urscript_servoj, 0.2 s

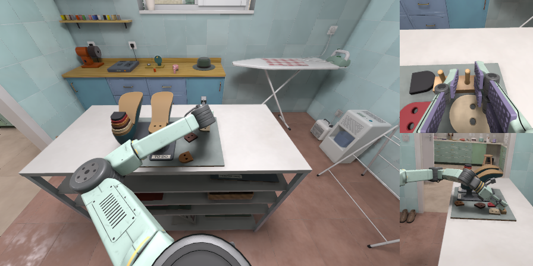R joints -58 83 80 119 140 72 -62, 857 -2 920, 83 -1 -56, -1 -100 0, 25. Torso joints 605. Camera 240 2 1343, 75 2 -66, 2 -100 0
servoj([-1.0147, 1.4491, 1.4043, 2.0683, 2.4434, 1.2640, -1.0819])
rq_move(202)
set_torso([0.605])

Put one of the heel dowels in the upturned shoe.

rq_move(255)
